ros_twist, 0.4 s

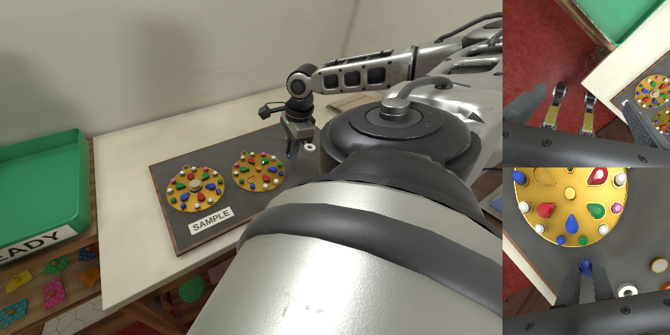R 214 -532 845, 0 0 -100, 69 -72 0, 17. L 463 -12 1089, 0 0 -100, 0 -100 0, 110. Base. Head -60 45. Camera 81 -70 1252, 35 -61 -71, -87 -50 0

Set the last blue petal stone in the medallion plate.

right_twist: {linear: {x: 0.115, y: 0.176, z: 0.000}, angular: {x: -0.02, y: 0.00, z: 1.27}}
right_gripper: {position: 0.000}
left_twist: {linear: {x: 0.000, y: 0.000, z: 0.000}, angular: {x: 0.00, y: 0.00, z: 0.00}}
left_gripper: {position: 0.110}
cmd_vel: {linear: {x: 0.000, y: 0.000}, angular: {z: 0.000}}
head: {pan: 0.00, tilt: 0.00}
